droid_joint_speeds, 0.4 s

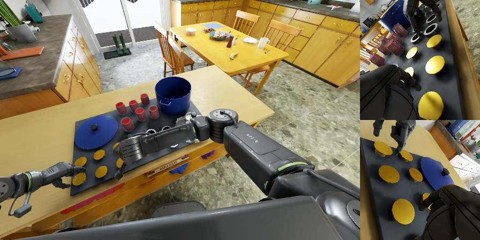R joints 65 0 -96 102 34 -67 56, 355 198 61, 2 0 -100, 59 81 1, 36, tips 13 6 105, 13 73 106, 5 37 63, -9 34 56, -17 33 50. L joints -47 46 40 123 83 -64 -44, 302 391 51, 1 -1 -100, -77 64 -2, 36, tips 13 -6 105, 13 -73 106, 5 -37 63, -8 -34 55, -18 -33 50. Torso joints 720. Base. Camera 127 -6 583, 62 -8 -78, -12 -99 0

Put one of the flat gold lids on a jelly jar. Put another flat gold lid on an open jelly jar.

[-0.11, -0.08, 0.07, -0.13, -0.03, -0.01, -0.12, 0.55, 0.000, 0.000, 0.000, 0.000, 0.000, 0.000, 0.000, 0.000, 0.000, 0.000, 0.000, 0.000, 0.000, 0.000, 0.000, 0.00, 0.00, 0.00, 0.00, 0.00, 0.00, 0.00, 0.54, 0.000, 0.000, 0.000, 0.000, 0.000, 0.000, 0.000, 0.000, 0.000, 0.000, 0.000, 0.000, 0.000, 0.000, 0.000, 0.000, 0.000, 0.000, 0.000]
